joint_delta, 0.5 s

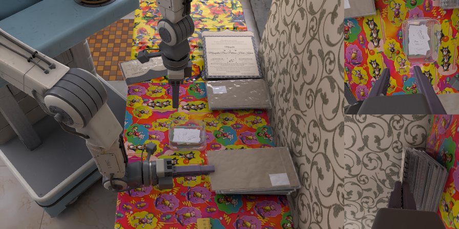R joints -17 94 86 -31 -90 90, 791 100 82, 67 74 0, 0 0 -100, 1. L joints -1 38 134 1 8 45, 588 181 137, 0 0 -100, 71 -71 0, 40. Torso joints 529. Camera 986 -235 832, -42 42 -80, 72 70 0

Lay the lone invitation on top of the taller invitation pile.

R510497523490483490519
